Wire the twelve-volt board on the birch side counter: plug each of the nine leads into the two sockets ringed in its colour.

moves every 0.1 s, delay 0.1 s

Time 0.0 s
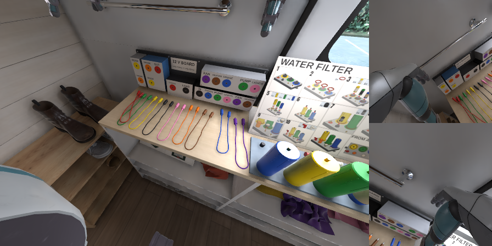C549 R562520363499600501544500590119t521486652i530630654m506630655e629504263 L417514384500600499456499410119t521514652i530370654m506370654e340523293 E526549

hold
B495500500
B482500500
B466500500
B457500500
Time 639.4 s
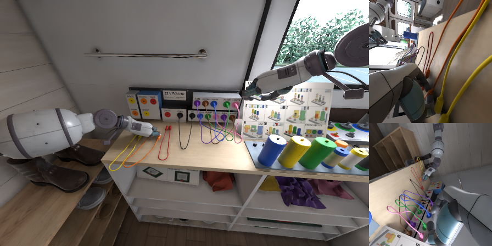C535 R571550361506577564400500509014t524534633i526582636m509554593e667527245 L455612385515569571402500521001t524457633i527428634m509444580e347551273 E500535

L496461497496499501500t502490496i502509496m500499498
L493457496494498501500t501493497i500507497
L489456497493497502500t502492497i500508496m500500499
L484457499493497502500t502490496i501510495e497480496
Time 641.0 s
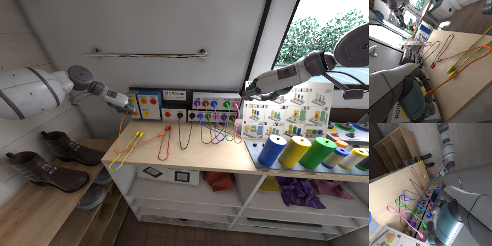C535 R571550361506577564400501509014t524534633i526582636m509554593e667527245 L423592400505590544401501511000t523456632i528428635m509444579e351541280 E500535

L502523512e510505513
L501514507499499501500t504486493i501515491
L500506503t505485493i502516491
Lt504488495i503512493m500500499
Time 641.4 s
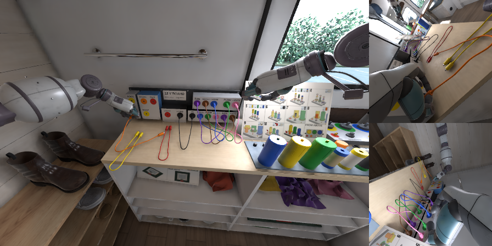C535 R571550361506577564400501509014t524534633i526582636m509554593e667527245 L423603406504591541400500509000t523456632i527428635m509444579e356544286 E500535

Lt503492497i502509495m500500498
Lt502494498i500507496m500500499
hold
Lm500500501
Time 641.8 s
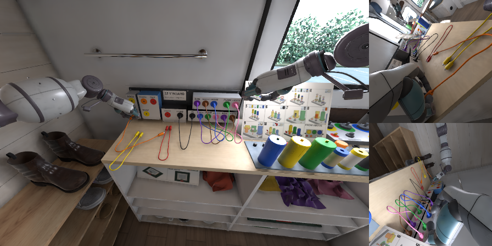C535 R571550361506577564400500509014t524534633i526582636m509554593e667527245 L423603406503591541400500509001t524457633i528428635m509444577e356544286 E500535

hold
L500500501
L500500504
L501500507
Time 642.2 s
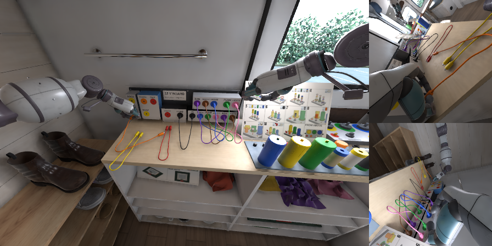C535 R571550361506577564400500509014t524534633i526582636m509554593e667527245 L423603406503591541400500509001t524457633i527428635m509444578e357544287 E500535

L502500509501500500500
L501500509
L500500507
L500500506
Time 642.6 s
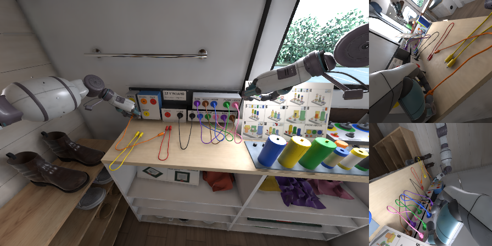C535 R571550361506577564400500509014t524534633i526582636m509554593e667527245 L423603409503591541400500509001t524457633i527428635m509444578e358545289 E500535

L501500505
L501500504
hold
hold
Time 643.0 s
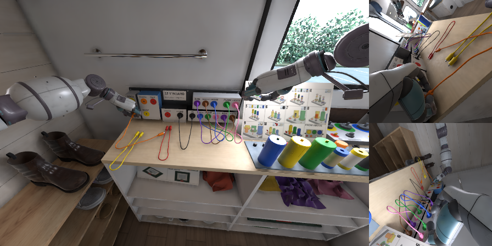C535 R571550361506577564400500509014t524534633i526582636m509554593e667527245 L424603411503591541400500509001t524457633i527428634m509444578e360545290 E500535

L500500501t501492497i501508496
Lt501493497
Lt501492497
Lt501490496i502510495
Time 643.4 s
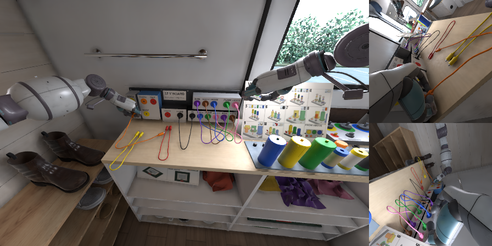C535 R571550361506577564400500509014t524534633i526582636m509554593e667527245 L424603411503591542400500509001t524457633i527428634m509444578e360545291 E500535

Lt502486493i503514492
Lt503478488i504520487m500501501
Lt504474485i505524484
L500500502t503477488i504521486m500500499
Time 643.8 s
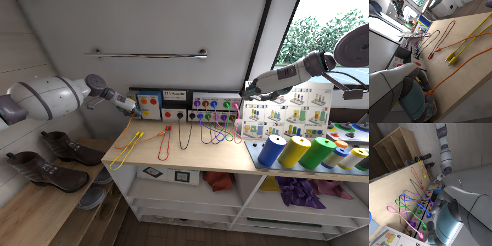C535 R571550361506577564400500509014t524534633i526582636m509554593e667527245 L424603412503591542400500509001t525457633i528428634m509444578e360545291 E500535

L499500504t503481491i503518489m500499497
Lt502485493i503515491m500499498
Lt502482491i504517489
Lt502480489i503520487m500500501
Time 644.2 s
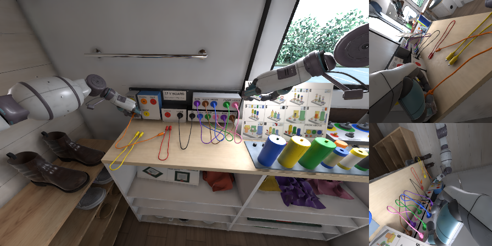C535 R571550361506577564400500509014t524534633i526582636m509554593e667527245 L424603412503591542400500509000t525456633i528428635m509444577e360545291 E500535

Lt503477488i502522485
Lt505475486i506525483
Lt505474485i506526482m500500501
Li506526481
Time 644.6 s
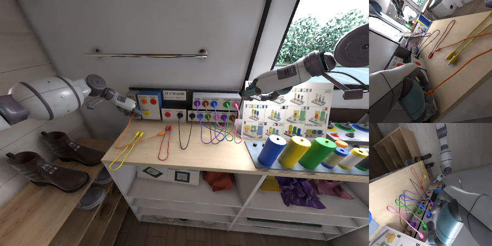C535 R571550361506577564400500509014t524534633i526582636m509554593e667527245 L424604412503591541400500509000t524456633i527428635m509444577e360545291 E500535

hold
hold
L500498503
L500498505
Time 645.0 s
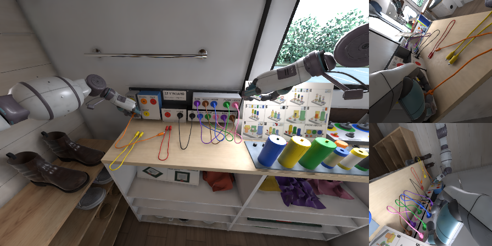C535 R571550361506577564400500509014t524534633i526582636m509554593e667527245 L424604412503591541400500509000t524456633i527428635m509444578e361545291 E500535

L500497506
L500497507
L500497509
L500497508
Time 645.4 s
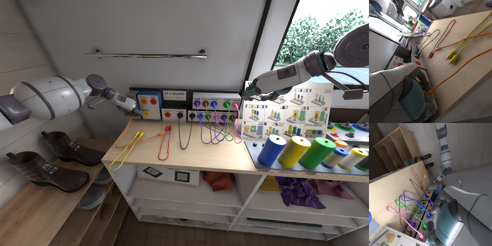C535 R571550361506577564400500509014t524534633i526582636m509554593e667527245 L424604413503591541400500509000t524456633i527428635m509444578e361546292 E500535

Lt504473484i505525483
hold
L499497504
L499498502
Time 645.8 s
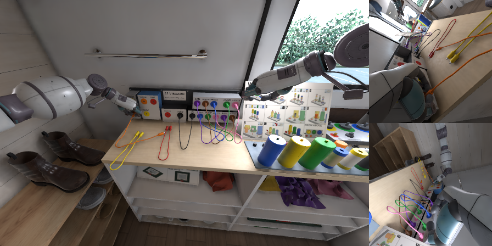C535 R571550361506577564400500509014t524534633i526582636m509554593e667527245 L424604414503591541400500509000t525456633i528428635m509444578e362546293 E500535

hold
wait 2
Lt502486493i502514493
Lt501500500i500501500
L499498502t500501500i500499500
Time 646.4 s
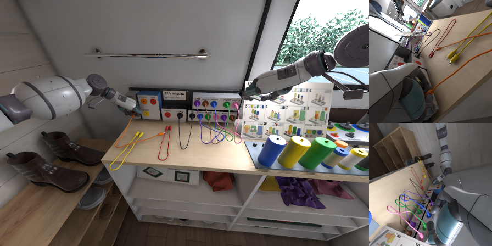C535 R571550361506577564400500509014t524534633i526582636m509554593e667527245 L424604414503591541400500509000t525456633i527428635m509444578e361546292 E500535

hold
Lt499501499i500500499
L500500501t500501500i500500499
Lt500505500i500496500m500500501
Lt500509500i499491500m500499505
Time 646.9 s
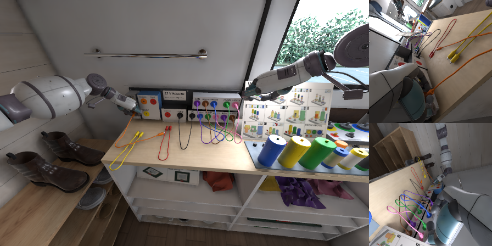C535 R571550361506577564400500509014t524534633i526582636m509554593e667527245 L424603414503591542400500509003t525458633i527425635m509444578e361546292 E500535

Lt500507500i499491500m500501508
Li499496500m500502513
Lm500501510
Lm500500509
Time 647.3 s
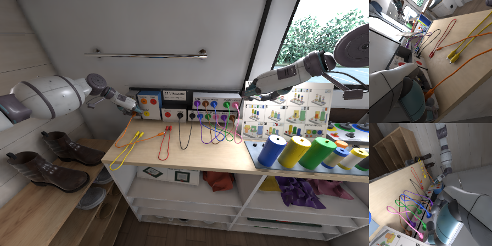C535 R571550361506577564400500509014t524534633i526582636m509554593e667527245 L424603414504591542400500509014t525465633i526417635m508445587e361546292 E500535

L501496500m500499510e500494500
L502489498m500498509
L502481495
L500477493m500499504
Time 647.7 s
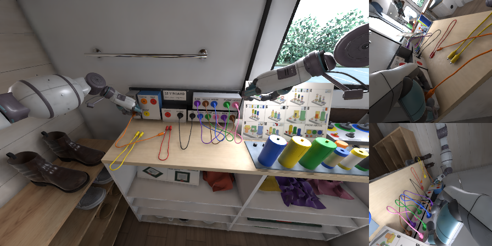C535 R571550361506577564400500509014t524534633i526582636m509554593e667527245 L424600413504591542400500509014t525466633i526417635m508445600e361543291 E500535

L499477493m500500497
L499483495m500501493
L500491497
L500497499m500501496
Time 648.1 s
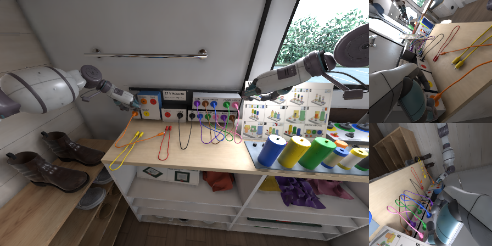C535 R571550361506577564400500509014t524534633i526582636m509554593e667527245 L423593411503591542400500509014t525466633i526417635m508445597e359541290 E500535

hold
Lm500500499
hold
hold
L504503495e497498496
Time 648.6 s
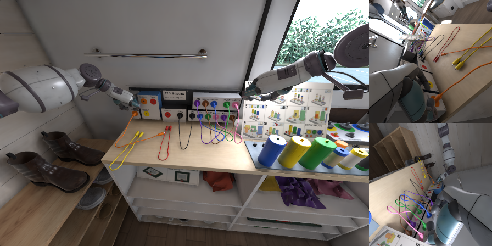C535 R571550361506577564400500509014t524534633i526582636m509554593e667527245 L423592411503591542400500509014t525466633i526417635m508445593e359541290 E500535

L508506490501501500500e494499493
L514511482502502499500e490502489
L519515476503502499500
L522520471503502499500
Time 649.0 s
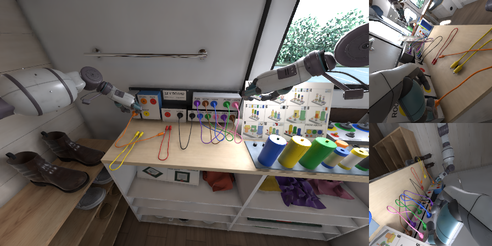C535 R571550361506577564400500509014t524534633i526582636m509554593e667527245 L427595405504590543401500510014t525466633i526417635m508445593e357540287 E500535

L523521471504503500500
L518521476503503499500
L513519484502502499500
L506515493e498503497
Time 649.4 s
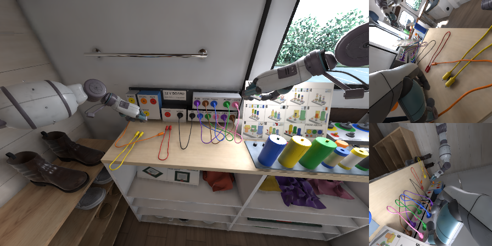C535 R571550361506577564400500509014t524534633i526582636m509554593e667527245 L436604395506588548401500514014t525466633i526417635m508445593e351545280 E500535

L503511497
hold
L500503499
hold
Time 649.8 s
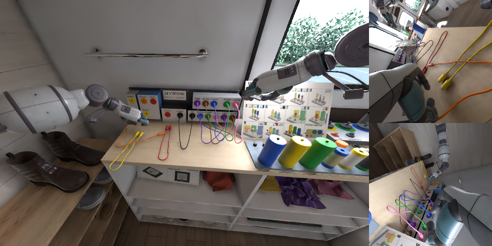C535 R571550361506577564400500509014t524534633i526582636m509554593e667527245 L437607394507588548401500514014t525466633i526417635m508445593e351545280 E500535

hold
hold
L500507500500499500500
L499514500500498500500
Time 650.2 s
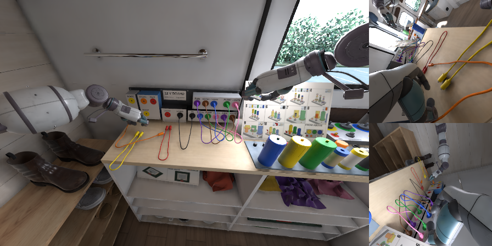C535 R571550361506577564400500509014t524534633i526582636m509554593e667527245 L437607394507588548401500514014t525466633i526417635m508445593e351545280 E500535

L499518500500498500500
L499516499500498500500
L499512494
L498507488
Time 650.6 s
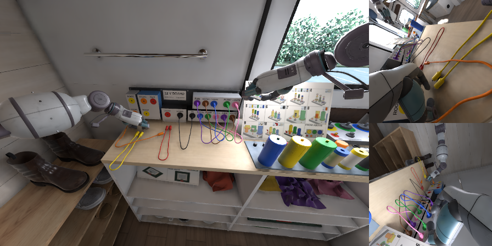C535 R571550361506577564400500509014t524534633i526582636m509554593e667527245 L436614393505588547401500511014t525466633i526417635m508445593e351547280 E500535

L498502484
L498502482e491496487
L499502481e492495488
L498501481
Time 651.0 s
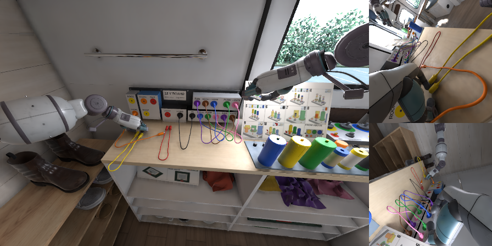C535 R571550361506577564400500509014t524534633i526582636m509554593e667527245 L436614387505588548401500511014t525466633i526418635m508445593e348548276 E500535

L498502481
L498502481
L498502481
L498502483
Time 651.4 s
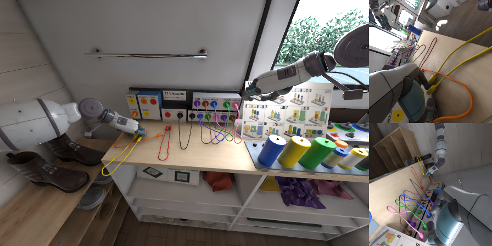C535 R571550361506577564400500509014t524534633i526582636m509554593e667527245 L435615379505588548401500511014t525466633i526418635m508445593e344547269 E500535

L498501490
L500501497t499500500
L500501505
L501501508
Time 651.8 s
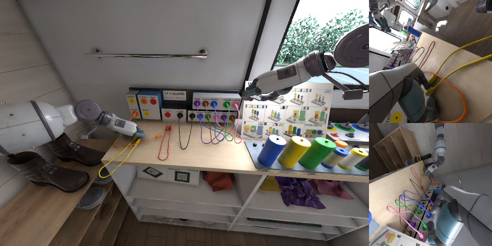C535 R571550361506577564400500509014t524534633i526582636m509554593e667527245 L435615376505588548401500511014t524466633i526418635m508445593e343547267 E500535

L501501507i499500501
hold
hold
hold
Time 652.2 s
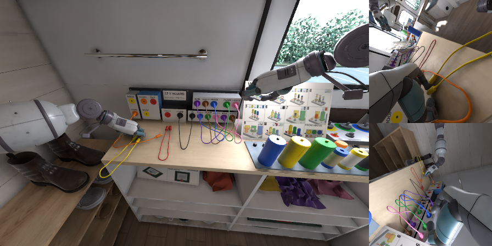C535 R571550361506577564400500509014t524534633i526582636m509554593e667527245 L435615378505588547401500511013t524466633i526419635m508446593e343547268 E500535

Li499499501
hold
L500501501499500500500
L500502499497500500500
L500503498494501501500i499498501e505496509
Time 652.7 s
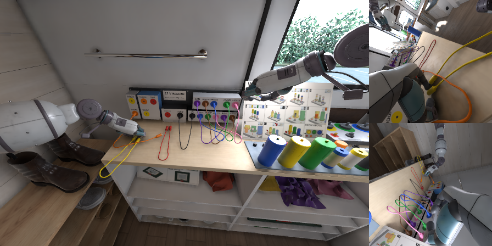C535 R571550361506577564400500509014t524534633i526582636m509554593e667527245 L435615378505588547401500511013t524466633i526418635m508446593e344547269 E500535

L500504496489502501500
L501505494486503502500
L501507493485504502500
L501508493486504502500
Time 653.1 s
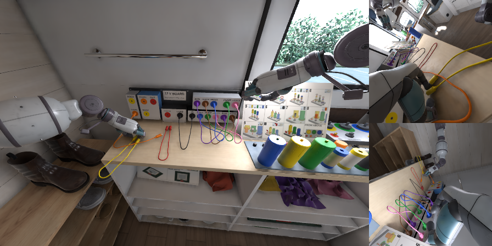C535 R571550361506577564400500509014t524534633i526582636m509554593e667527245 L435615376505594533401501514014t524466633i526418635m508446593e347546274 E500535

L500508494488503502500
L500508496491502503500i499498502
L500508497494501502500
L500508497496501502500i499498503
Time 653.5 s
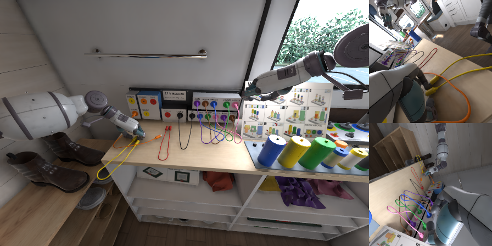C535 R571550361506577564400500509014t524534633i526582636m509554593e667527245 L435615374505598520401501517013t524466633i526418634m508446593e350546278 E500535

Li499497503
Lt501497500i500501502
Lt500495501i500503502
hold
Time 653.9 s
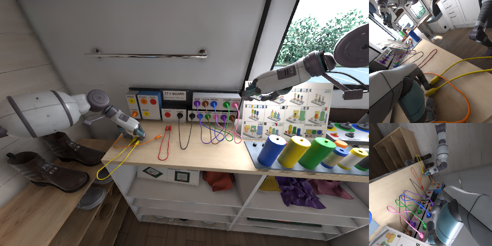C535 R571550361506577564400500509014t524534633i526582636m509554593e667527245 L435616373504599516402501518012t524465633i526419634m508446593e350546280 E500535

Lt500497500i500503501
Li500504501
hold
Lt500498500
